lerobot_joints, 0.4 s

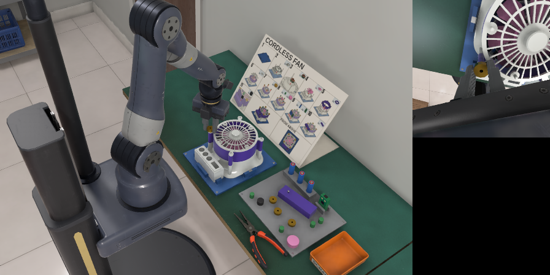R joints -17 22 116 0 42 166, 361 90 124, 0 0 -100, 51 -86 0, 22. Torso joints 468. Base. Camera -215 -755 1128, 38 58 -72, 84 -55 1
{"j1.pos": -16.5, "j2.pos": 22.1, "j3.pos": 115.6, "j4.pos": 0.0, "j5.pos": 42.1, "j6.pos": 165.7, "grip.pos": 20, "t1.pos": 468.5, "forward.pos": 0.0, "left.pos": 0.0, "turn_left.pos": 0.0}

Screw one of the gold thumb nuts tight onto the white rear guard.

{"j1.pos": -16.5, "j2.pos": 22.1, "j3.pos": 115.6, "j4.pos": -0.1, "j5.pos": 42.3, "j6.pos": 162.4, "grip.pos": 34, "t1.pos": 468.5, "forward.pos": 0.1, "left.pos": -0.1, "turn_left.pos": 0.0}
